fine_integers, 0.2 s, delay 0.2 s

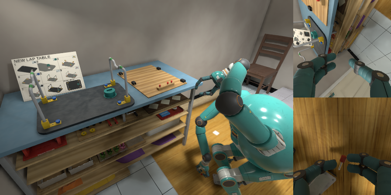R 233 -81 115, 0 0 -100, 65 -76 -1, 18, tips 0 -19 128, 12 17 130, -12 17 130. L 415 -3 1021, 76 -1 -65, -61 34 -71, 27, tips 0 23 145, 12 -21 147, -12 -21 147. Base. Camera 602 801 1466, 12 -83 -54, -99 -14 -1
23312,-8111,11545,-29422,-10898,58,1846,0,-1872,12828,1151,1694,12984,-1151,1675,12986,41465,-343,102058,-13600,19413,-6314,2696,0,2289,14542,1151,-2112,14661,-1152,-2123,14664,0,0,0

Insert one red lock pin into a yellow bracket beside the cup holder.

23440,-8147,11357,-29445,-10922,35,2096,0,-1988,12879,1151,1842,13035,-1152,1833,13027,41450,-343,102079,-13601,19413,-6315,2696,0,2291,14537,1151,-2078,14652,-1151,-2102,14658,21,-10,0
